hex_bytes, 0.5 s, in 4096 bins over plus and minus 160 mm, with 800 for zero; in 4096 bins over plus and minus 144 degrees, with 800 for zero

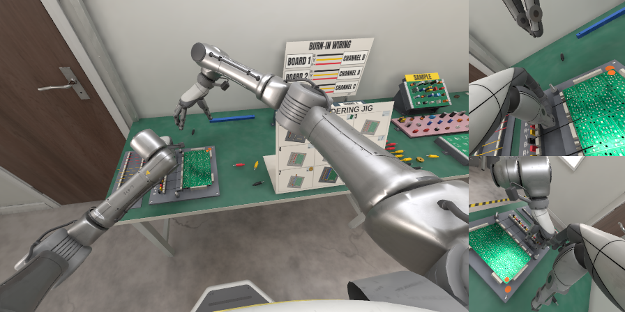R -151 448 574, 0 100 -1, -92 0 -40, 104, tips 9 -10 133, 25 112 135, 7 113 135, -11 113 131. L -252 577 499, 9 99 6, 30 3 -95, 0, tips 19 -45 121, 20 -55 123, 7 -47 76, -11 -44 67. Base. Camera 596, 0 75 66, 100 0 0

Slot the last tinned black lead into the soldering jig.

8008008008008008000008008008008008008008008008008008008007E57FD82B7FE8007FFFFF7FF83180F7F97D0815800800800800800800800800800
